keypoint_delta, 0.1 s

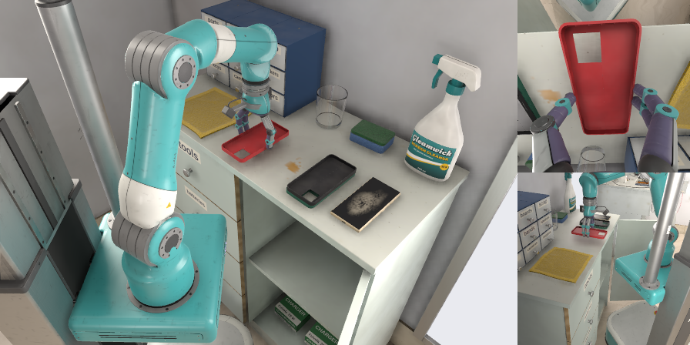R -10 569 771, 0 100 0, -69 0 72, 74, tips 0 -44 123, 10 44 124, -10 44 124. Camera 1478, 0 66 75, 100 1 0

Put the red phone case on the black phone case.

R540499470489501509510501488t500509500i500493500m500493500
